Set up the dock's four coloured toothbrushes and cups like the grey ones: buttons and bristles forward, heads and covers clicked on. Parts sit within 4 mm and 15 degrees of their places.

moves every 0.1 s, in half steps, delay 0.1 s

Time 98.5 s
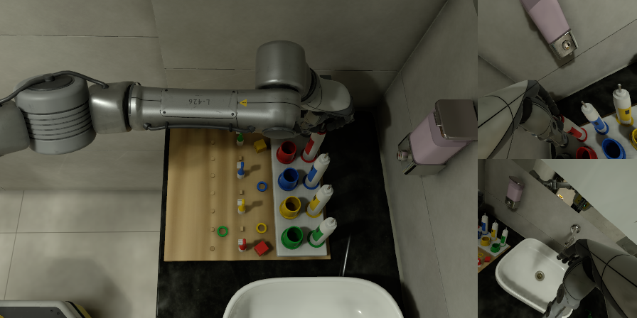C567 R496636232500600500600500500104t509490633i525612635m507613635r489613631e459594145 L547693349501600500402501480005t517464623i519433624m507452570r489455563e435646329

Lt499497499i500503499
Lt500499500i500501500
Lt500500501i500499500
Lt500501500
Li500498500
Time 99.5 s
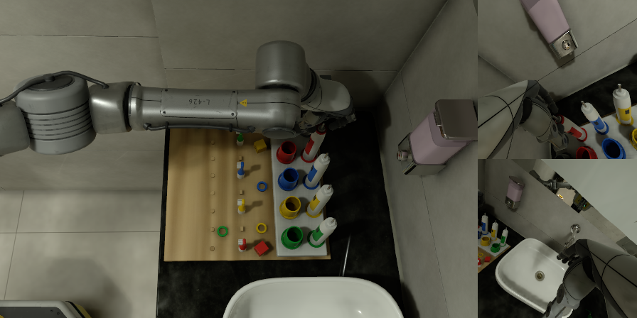C567 R496636232500600500600500500104t509490633i525612635m507613635r489613631e459594145 L547693349501600500402500480016t516471623i518426624m507453575r489456567e435646329

Lr500501503
hold
L495494496m500500501
L495476496
L493458492
L484446475
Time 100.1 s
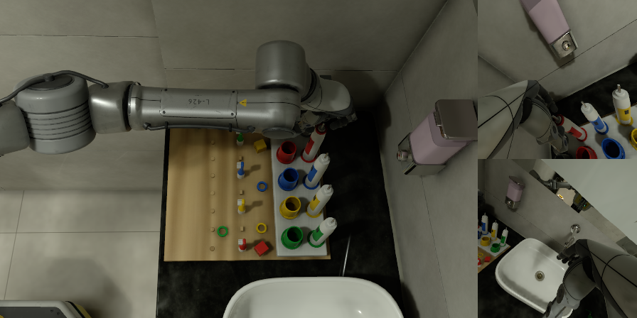C567 R497636232500600500600500500104t509490633i525612635m507613635r489613631e459594145 L547692349500600500402500480018t516473623i517425624m507453580r489457571e434646329

L471450452498498501500e481504520
L456464430496494500500
L446484416493488499500
L437508407493486499500
L432524407493486499500
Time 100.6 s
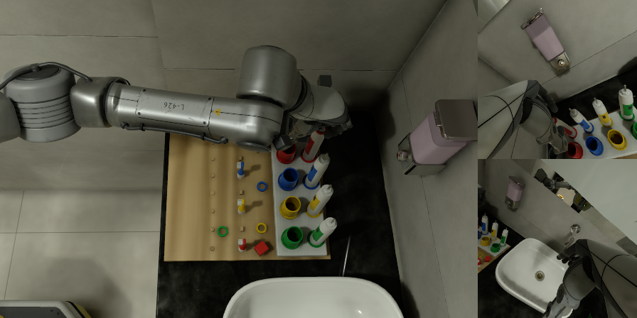C567 R496636232500600500600500500104t509490633i525612635m507613635r489613631e459594145 L539682336501600498403501476018t516473623i517425624m507453580r489457571e427650335

L430536411493486499500
L427542415490486499500
L427550419490486499500
L427554422493484499500
L428562428493484499500
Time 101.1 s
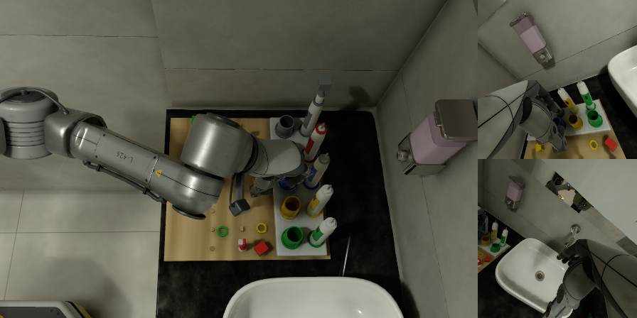C567 R496636232500600500600500500104t509490633i525612635m507613635r489613631e459594145 L522691314505600492407501463018t516473623i517425624m507453580r489457571e414667334

L428570437493486499500e448560476
L433578457493486499500e441554480
L442582478495488498500e440548483
L452582500495490498500
L461578513496492497500
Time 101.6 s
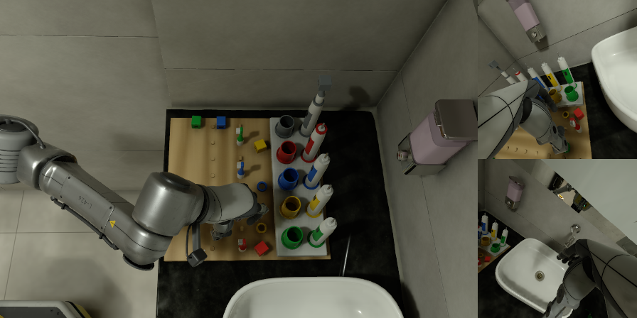C567 R496636231500600500600500500104t509490633i525612635m507613635r489613631e459594145 L505709301508599487412500452018t516473623i517425624m507453580r489457571e399682329

L470562517
L478546514
L488524507
hold
hold
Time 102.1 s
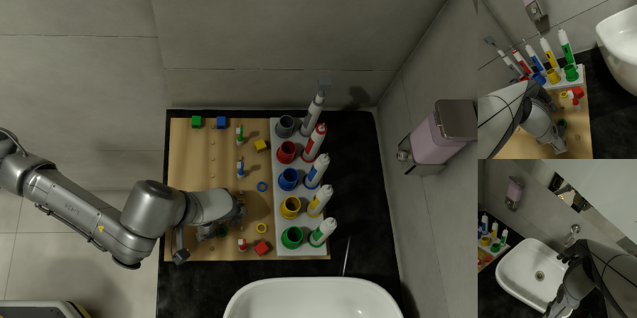C567 R496636232500600500600500500104t509490633i525612635m507613635r489613631e459595145 L499724304509598485414500449018t516473623i517425624m507453580r489457571e389688328

L497498499
hold
hold
L499508498t500499500i500501500
L499518498
L499522498
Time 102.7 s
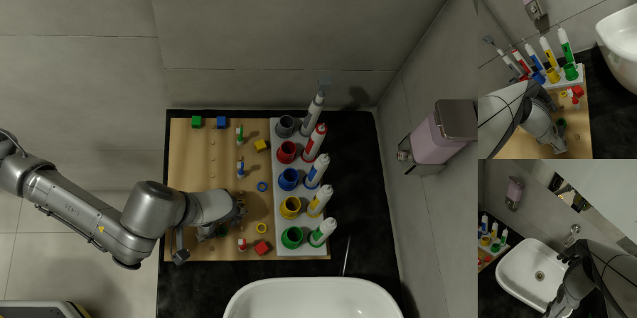C567 R496636232500600500600500500104t509490633i525612635m507613635r489613631e459595145 L499726304509599485414500449018t516473623i517426624m507453580r489457571e388688327

L497520499t500499500
L496516497
L496512497
hold
hold
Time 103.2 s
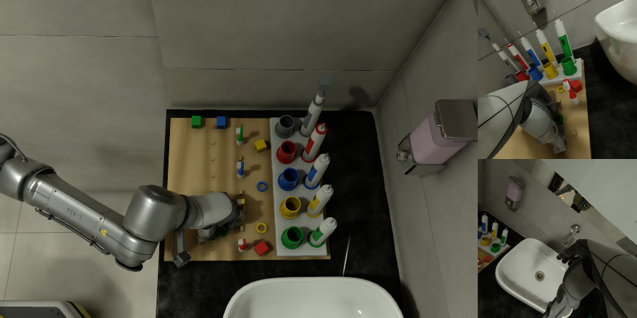C567 R496636232500600500600500500104t509490633i525612635m507613635r489613631e459595145 L499730305509599485414500449016t516472622i517426624m507453580r489457571e387689326

Lt500498500i500502500
Lt501495500i501505500
hold
Lt501495500i501505500
Lt501495500i500505500
Lt500498500i500502500
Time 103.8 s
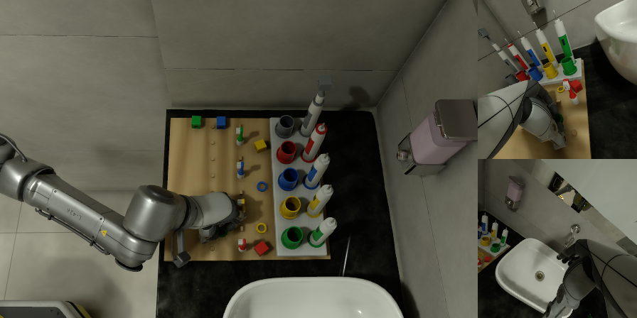C567 R496636232500600500600500500104t509490633i525612635m507613635r489613631e459595145 L499730305509599486414500449009t517467622i518431624m507453580r489457571e387689326

Lt500497499i500503499m500500499
Lt500496498i501504498m500500496r500500497
Lt500496498
L499492498t501495498i501505498m500500497r500500497
L499484498t500495499m500500497r500500497
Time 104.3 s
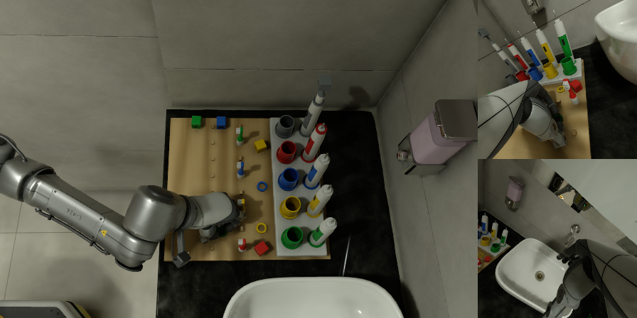C567 R496636232500600500600500500104t509490633i525612635m507613635r489613631e459595145 L499730305509599485414500449007t517466622i519432623m507453576r489457568e387689326

L499480498t500496500i500504499m500500497r500500497
L498478497t500497500i500503499m500500497r500499497e509492509
L498468497
L498456492t500497499r500499500
L500438479t500497499m500500501
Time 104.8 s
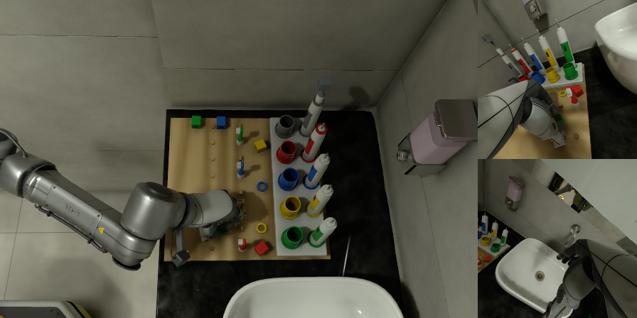C567 R496636232500600500600500500104t509490633i525612635m507613635r489613631e459595145 L499724304509598485414501448006t517465622i518433624m507453573r489456564e388688328

L503424464
L508420452
L511424450
L525428459498504501500e560476489
L541434470498508501500
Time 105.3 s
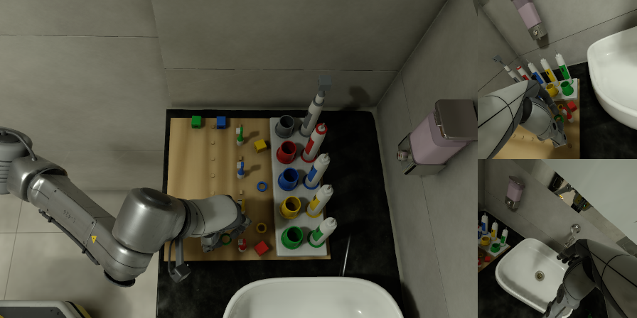C567 R496636231500600500600500500104t509490633i525612635m507613635r489613631e459595145 L501706295510598485414501449006t517465622i518433624m507453573r489455565e396686326

L563438485500512500500
L579440497500512500500
L590444509500512500500
L593450514502512499500
L594454521501512497500
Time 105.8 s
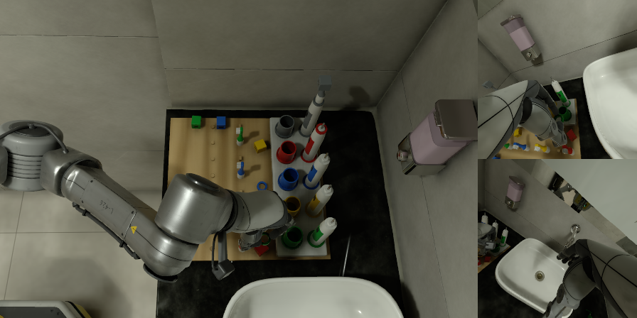C567 R497636232500600500600500500104t509490633i525612635m507613635r489613631e459594145 L520692293507598484409499458006t517465622i518433624m507453573r489455565e415675324

L593458523501512497500t500496499i501504499
L589462524t500496499m500500499r500500499
L580466520t500495498i501505498m500500498
L563474515501500497500t500495499r500499498
L544482510t500495499
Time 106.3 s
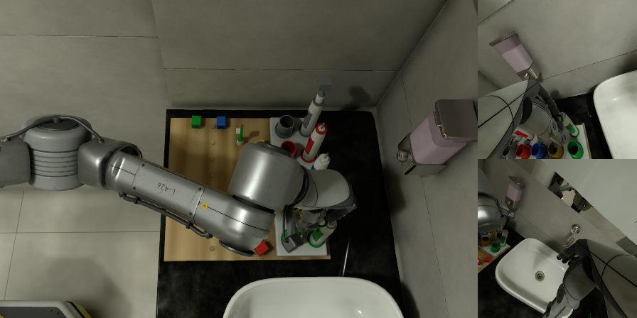C567 R497636232500600500600500500104t509490633i525612635m507613635r489613631e459594145 L543683299506599484407499464006t517465622i519433624m507453572r489455564e432661319

L522502506t500495499m500499499
L506518503t500495498e504498495
L497518499t499496499i500504499
L497506499t499497499m500501501r500501501
Lt500497499m500501502
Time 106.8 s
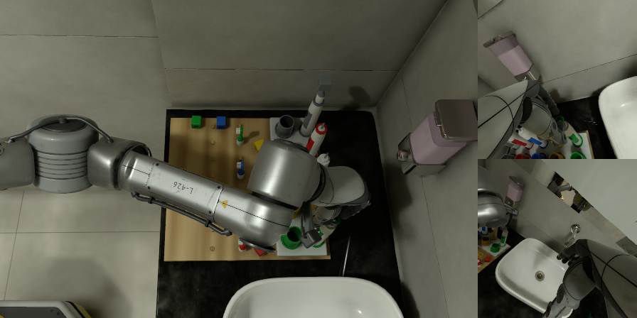C567 R496636232500600500600500500104t509490633i525612635m507613635r489613631e459594145 L548684300506599484407500464006t517465623i518433624m507452571r489454563e436657317

Lt500497498r500501502
Lt500497498
Lt500496499m500500501
L496498497t500496499
L498504497t499496499
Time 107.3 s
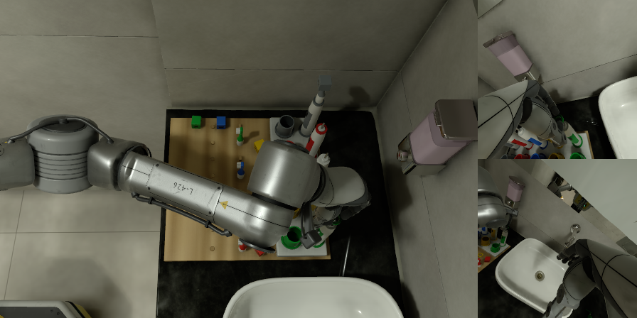C567 R496636231500600500600500500104t509490633i525612635m507613635r489613631e459594145 L548684300507599484407501464006t517465622i518433624m507453573r489456565e436657317

L498512497t499497499i501504498
L499522498t499497499
L498526497t499497499
L498524497t499496499
L496518497t499496499
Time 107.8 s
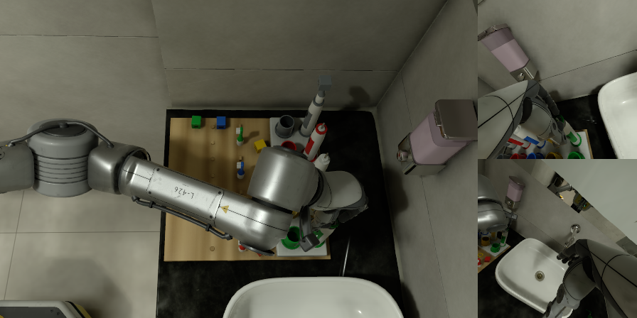C567 R496636232500600500600500500104t509490633i525612635m507613635r489613631e459594145 L548690300507599484407500464006t517465622i519433624m507453573r489456565e435659316

L497512499t499496499
L496508497t499496499
Lt499496499
Lt499496499
Lt499497499
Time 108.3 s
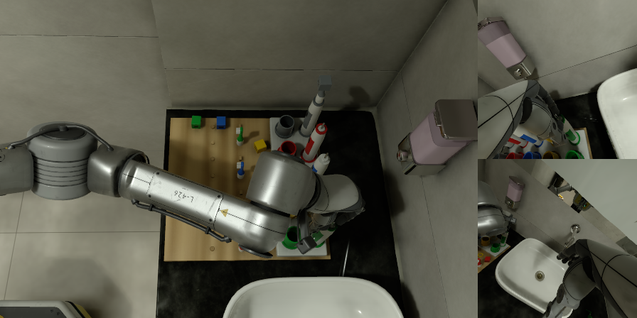C567 R496636232500600500600500500104t509490633i525612635m507613635r489613631e459594145 L548693300507599484407501464005t517465623i519434624m507453573r489456565e434661316

L497498499t499497499
Lt499497499i500502499
Lt500499500i500501500
Lt500501500i500499500
hold
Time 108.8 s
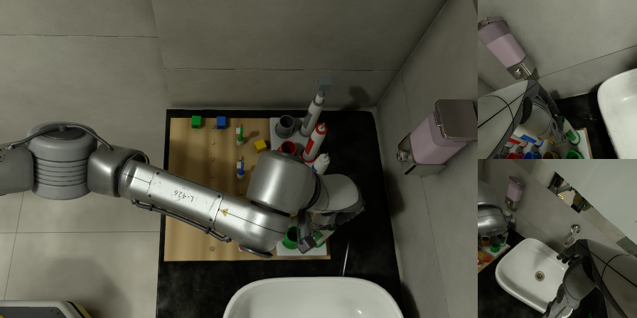C567 R496636232500600500600500500104t509490633i525612635m507613635r489613631e459594145 L548693300507599484407501464005t517465623i518434624m507453573r489456565e434661316

Lt500502500i500498500
Lt500503500i500497500m500500502r500500502
Lt499506500i499494500m500500504r500501504
Lt499507500i499493500m500500505r500501504
Li499495500m500500504r500501504
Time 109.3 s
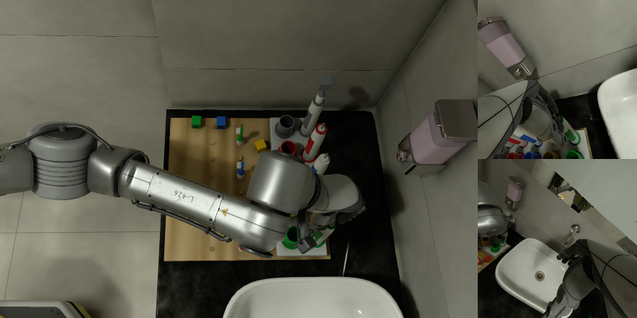C567 R496636232500600500600500500104t509490633i525612635m507613635r489613631e459594145 L548693300507599484407501464012t516469623i518429624m507453576r489456568e434661316

hold
L498494497m500500502
L498480497
L496466497
L497460499
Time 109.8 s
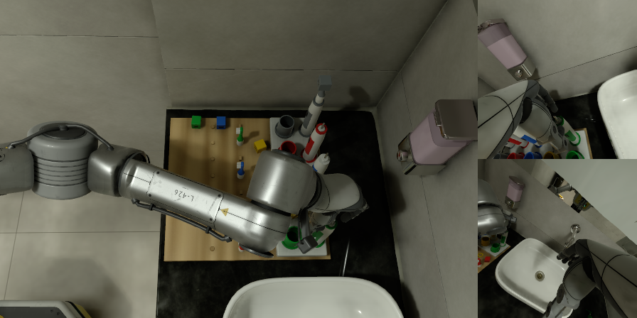C567 R496636232500600500600500500104t509490633i525612635m507613635r489613631e459594145 L548691300507599484407501464018t516473623i517425624m507453580r489457571e435660316

L496464497
L498476497
hold
hold
hold
Lt500501501i500499502
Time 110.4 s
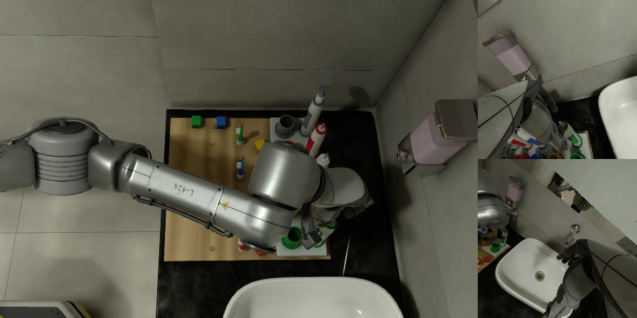C567 R497636232500600500600500500104t509490633i525612635m507613635r489613631e459594145 L548685300507599484407501464018t516473623i517425624m507453580r489457571e436658317

Lt498507506i498491508
Lt496519512i498477512
Lt494530510i499469508
Lt495528504i501474502
hold
Lt499508498
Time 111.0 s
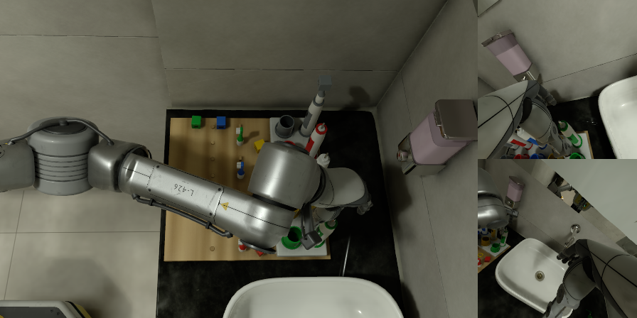C567 R496636232500600500600500500104t509490633i525612635m507613635r489613631e459594145 L548685300507599484407501464063t510502635i516392635m507453580r489457571e436658317

hold
hold
Le504486507
Le504468528
Le504454539
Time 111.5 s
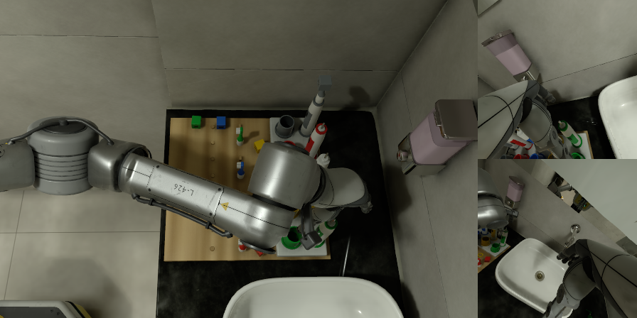C567 R496636232500600500600500500104t509490633i525612635m507613635r489613631e459594145 L548685300507599484407501464073t509510633i516388634m507453580r489457571e436657317

Le505448538
Le506442536
Le508442530
Le507452521
hold
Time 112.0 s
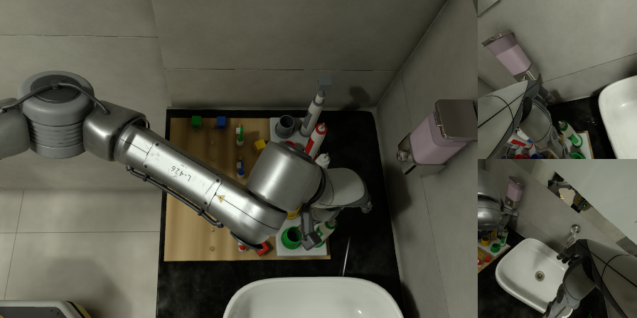C567 R496636232500600500600500500104t509490633i525612635m507613635r489613631e459594145 L548685300507599485407501464073t509510633i516388634m507453580r489457571e436644328

hold
hold
L493492499t501496501i500501501
L486486499500498500500t501493501i500505501
L481482499t502490500i500508501
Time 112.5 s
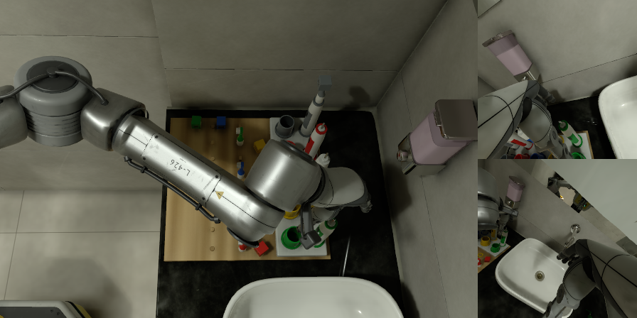C567 R497636232500600500600500500104t509490633i525612635m507613635r489613631e459594145 L548685300507599484407501464070t509508634i516389635m507453580r489457571e436641330

L478482498503496501500t502490500i500509500
L473484497503496501500t502490500i500505499
L469486494504494503500t502490500i500504498
L464490493504494503500t502489500i500505499
L460492490504494503500t502489500i500507500
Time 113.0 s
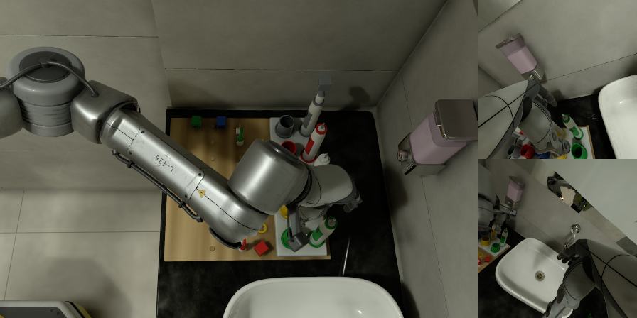C567 R496636232500600500600500500104t509490633i525612635m507613635r489613631e459594145 L542681300507599487408501460048t512492634i516402635m507453580r489457571e433641334

L460496490504494503500t502490500i500509500
L462496489504494503500t502491500i500510500e493498508
L465502490t502492500i500511500
L470506492504496503500t501493500i500511500
L473514492502494503500t501494500i500511500
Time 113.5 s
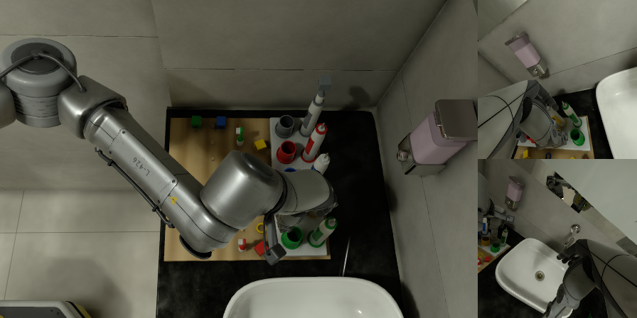C567 R496636232500600500600500500104t509490633i525612635m507613635r489613631e459594145 L532681298506599490410501456026t514477634i516417636m507453580r489457571e429641338

L475518491502494503500t499502500i500503500
L475526491503494501500t500497499i501506499m500500497r500499498
L475532491504494503500t500501500i500502500m499500500r500500501
L477538492504494503500t500497500i499504500r500500501
L480542493504492503500t500498501
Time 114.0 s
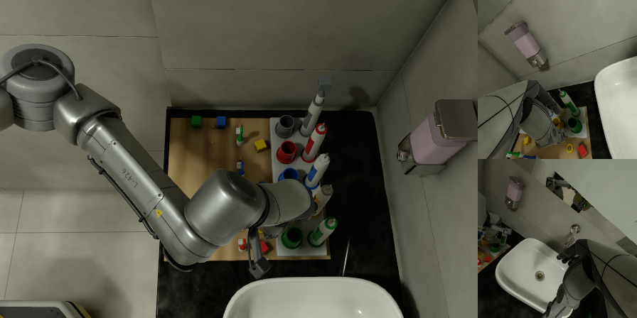C567 R496636232500600500600500500104t509490633i525612635m507613635r489613631e459595145 L526688297505600492413500450018t515474634i517426635m507453579r489457571e427645338

L481548495504492503500t500497500i500504499m500500499r500500499
L485548494504492503500t500501500i500501500m500500501r500499500
L488548495506492503500t500499500m500500501r500500501
L488548495506492503500r500500501e505518481
L488548495504492503500
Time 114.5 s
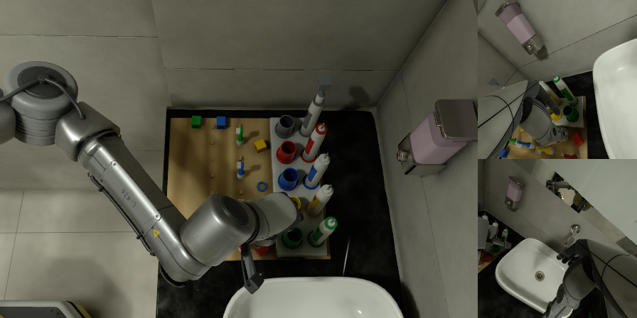C567 R496636232500600500600500500104t509490633i525612635m507613635r489613631e459595145 L523701296502600497417500444016t515472634i516427635m506454580r489456572e426652335

L489544497504492503500
L490540499504492503500
L491534496503494501500
L491532496503496501500
L491530496
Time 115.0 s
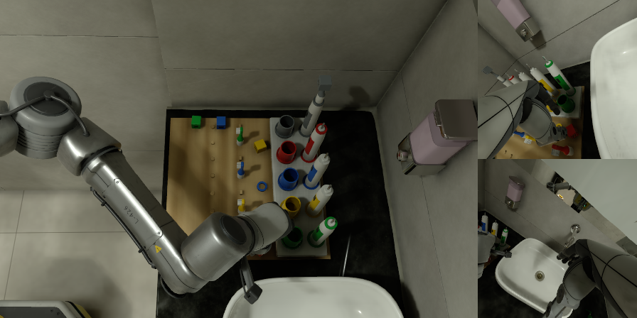C567 R496636232500600500600500500104t509490633i525612635m507613635r489613631e459594145 L521712296501600499421500439015t515471634i516427636m506454580r489456572e425657332

L494526497
L495522498
L494518497
L494514497
L496506497
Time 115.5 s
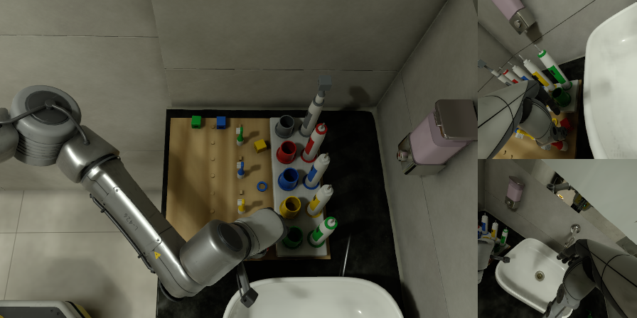C567 R496636232500600500600500500104t509490633i525612635m507613635r489613631e459594145 L519719296500600500421500439015t515471634i516427636m506454580r489456572e424660330

L497500499
hold
hold
L497506499
L497516499500498500500
L499524498e505506488
